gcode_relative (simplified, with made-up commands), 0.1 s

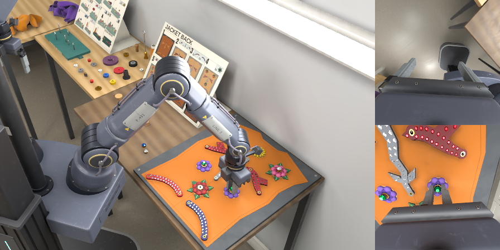R 190 -603 34, 0 0 -100, -64 -77 0, 18. L 339 299 260, 0 0 -100, 0 -100 0, 110. Base. Camera -644 -695 1086, 71 21 -68, 29 -96 0

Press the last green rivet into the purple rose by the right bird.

T1 G91 G1 X0.0 Y0.3 Z0.2 A0.0 B0.0 C0.0 S26.8
